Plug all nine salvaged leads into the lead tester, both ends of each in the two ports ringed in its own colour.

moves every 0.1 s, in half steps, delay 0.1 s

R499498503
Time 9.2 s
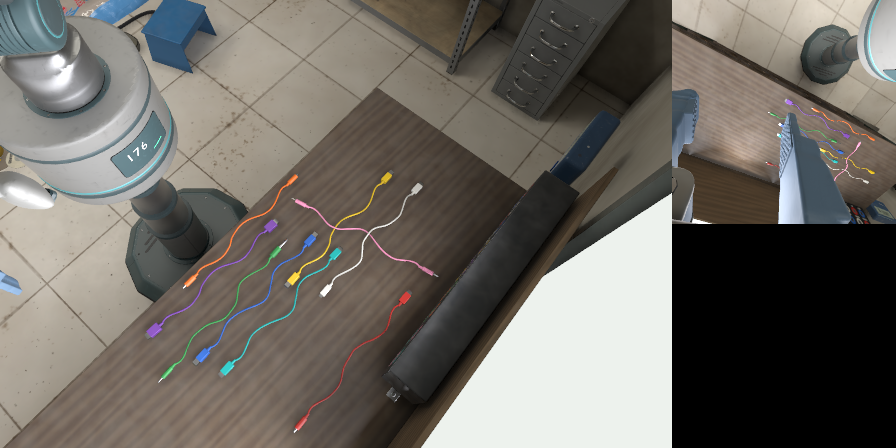C567 R380666291500600501550500586090e370548369

E510510
E536536
E568568
E593593
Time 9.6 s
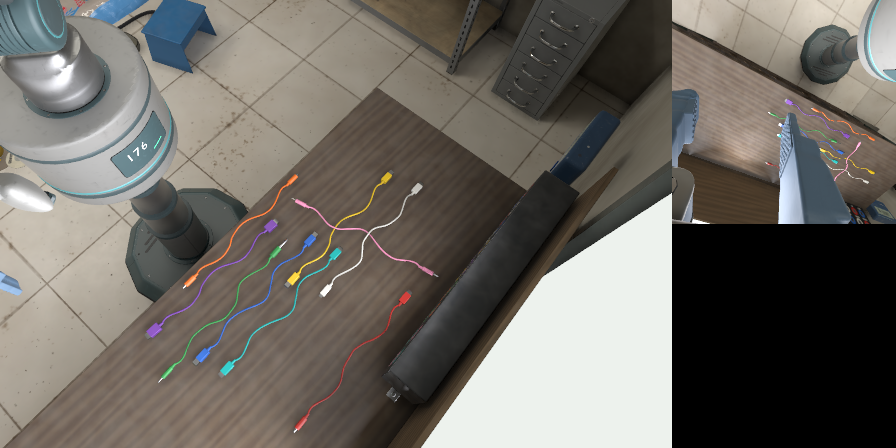C567 R380666291500600501550499586090e370548369

E600600
E585585
E554554
hold
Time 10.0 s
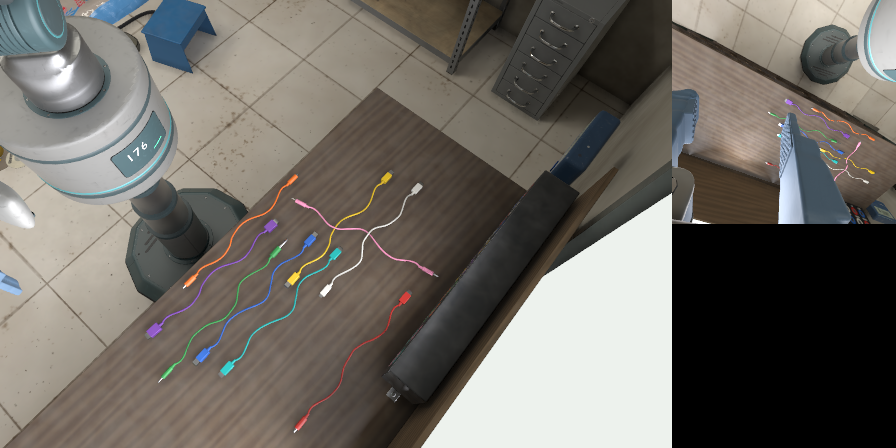C567 R380666291500600501550499586090e370548369

hold
hold
hold
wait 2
B501501500
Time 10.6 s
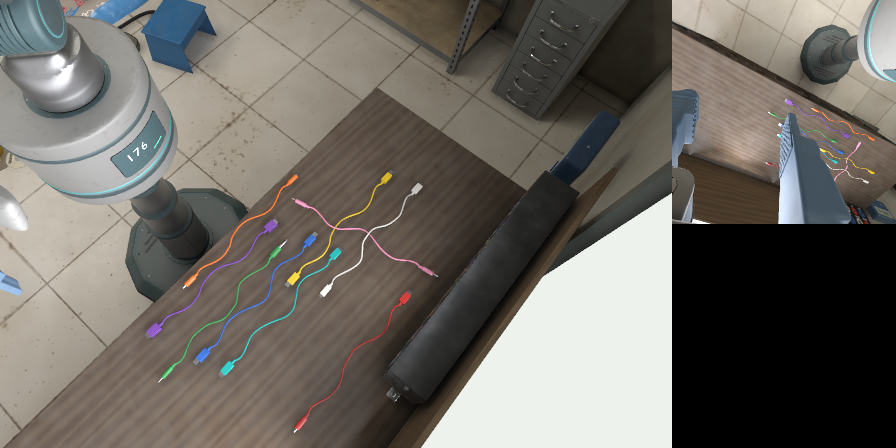C567 R380666291500600501550499586090e370548369

B510505500
R500496504 B524513500
B536519500
B541522500
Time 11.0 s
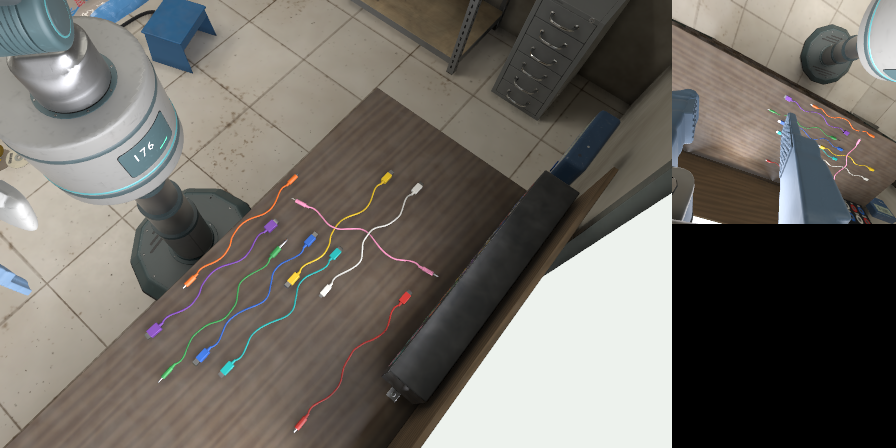C567 R386666291500600501550499586090e375548369

B538521500
B528516500
B514508500
hold
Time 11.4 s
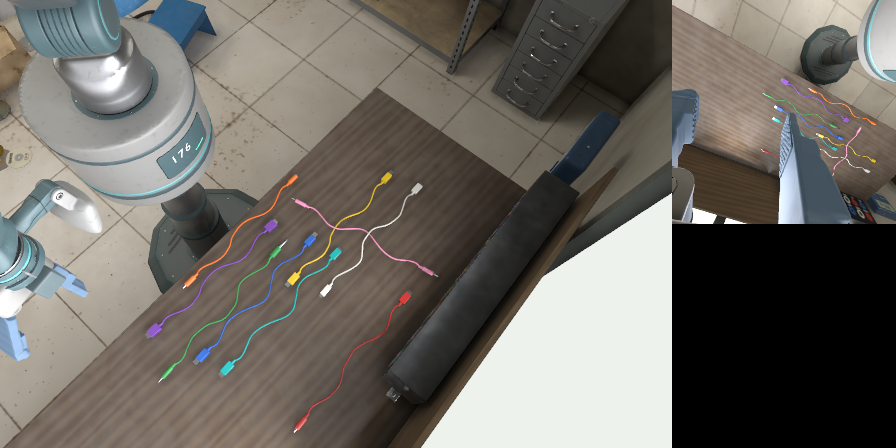C567 R405666291499600501550500587090e393548369

hold
hold
hold
hold
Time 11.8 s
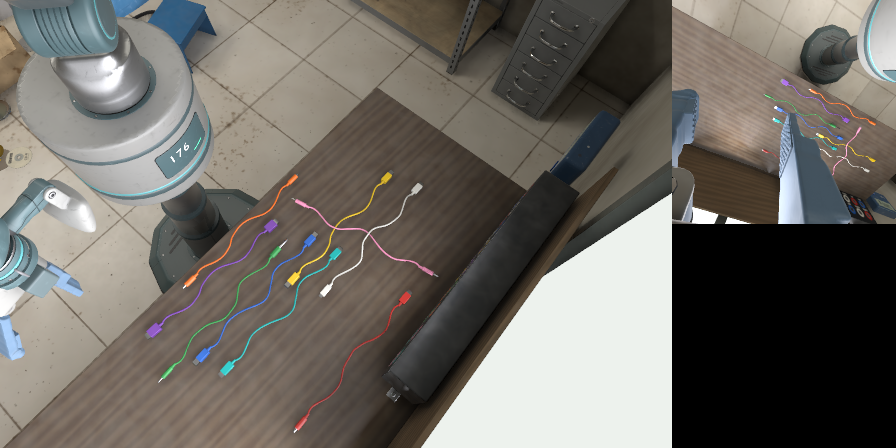C567 R404666291500600501550499586090e394548369

hold
hold
R498498504
R499504503
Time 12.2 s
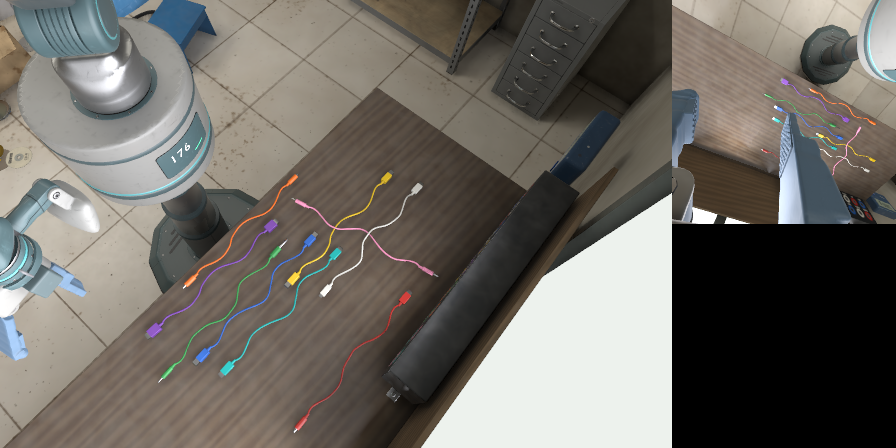C567 R404666291500600501550499586090e394548369

R502514503e501518497
R500528504e500534500
R499540505e499544498
R498546504e500544493
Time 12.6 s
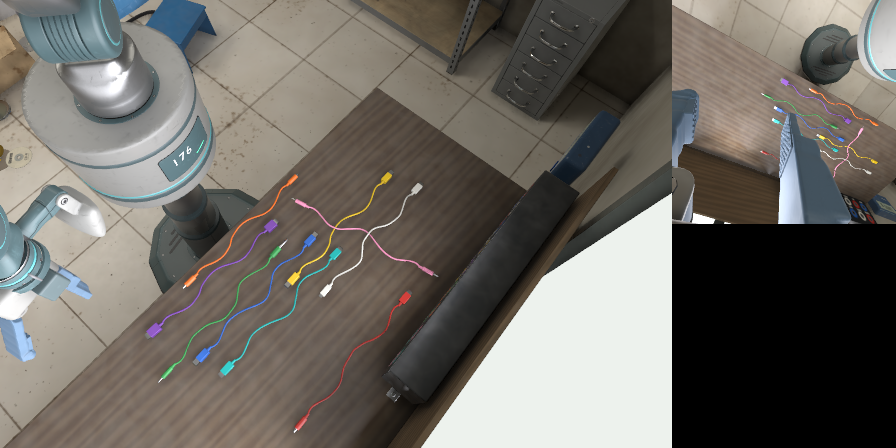C567 R404672291500600501550499586090e394554368

R499546503e502544492
R499542503e501542495
R499538503e501542497
R499538503e501542497
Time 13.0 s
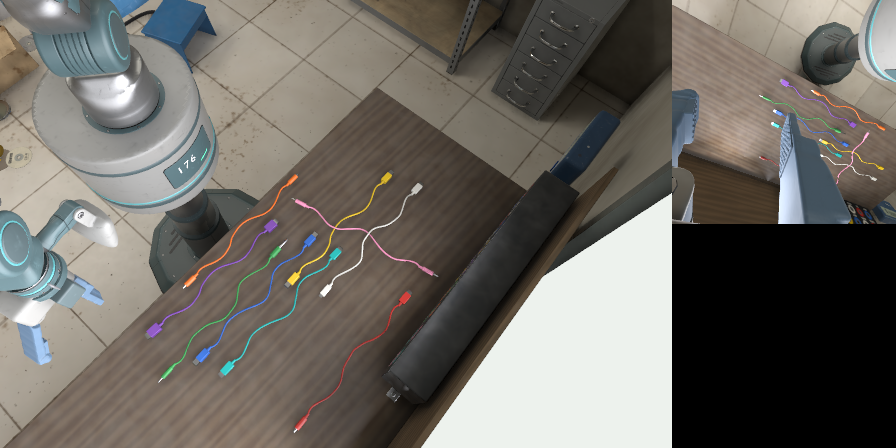C567 R404682291500600501550499586090e394563368

R499538503e501542497
R499536503e500542500
R499538503e500544500
R499540503e501544497
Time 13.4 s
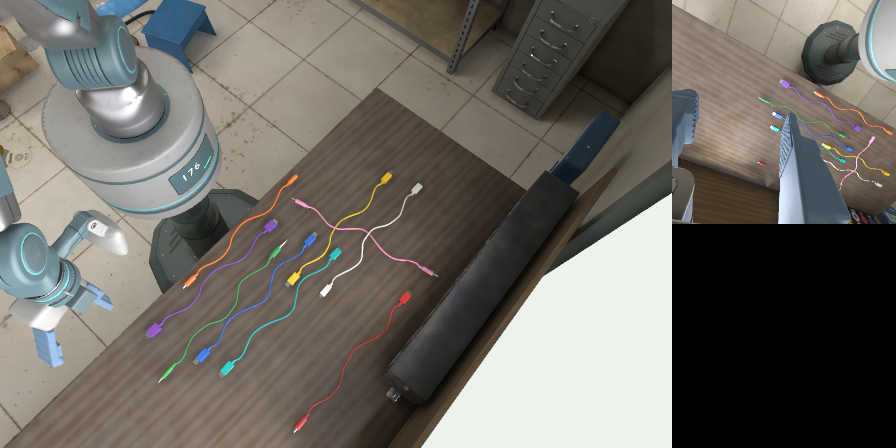C567 R404691291500600501550499586090e394572368

R499540503e501542497
R499536503e500542500
R499538505e500544500
R499534505e501542502
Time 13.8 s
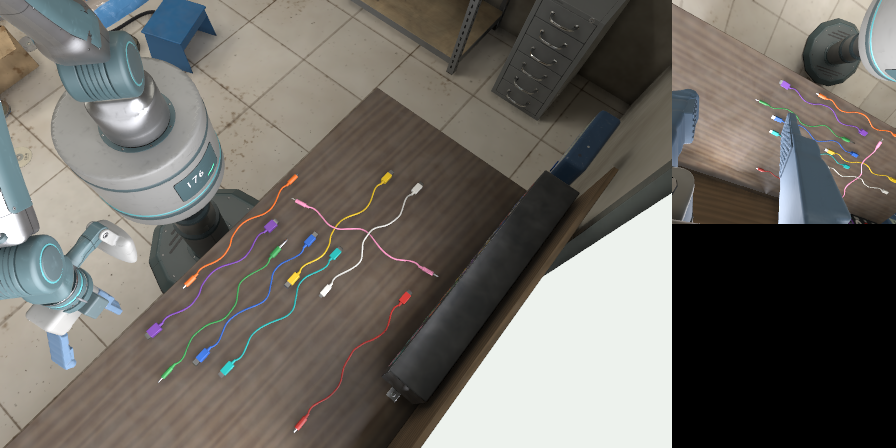C567 R404700291500600501550499586090e394581368

R499526503e499538503
Re501524502
R499502503
R499498503
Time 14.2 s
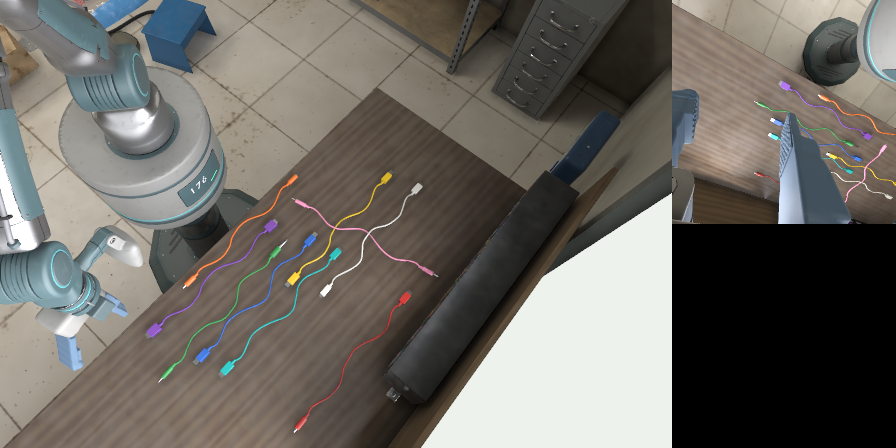C567 R404704291500600501550499586090e394587369

hold
hold
hold
R498500501498500501500
R494502494496502505500
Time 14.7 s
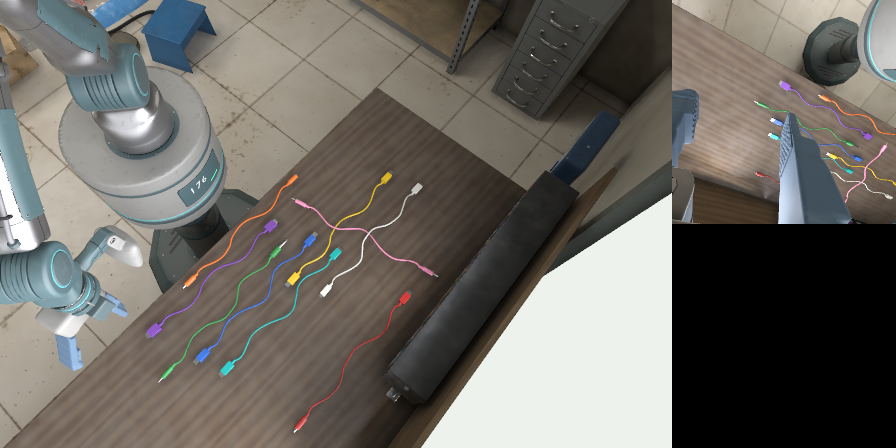C567 R404704290499600500550500586090e394587369

R490506487493504508500
R489510477488504512500
R487512466483504515500
R490512457479504515500
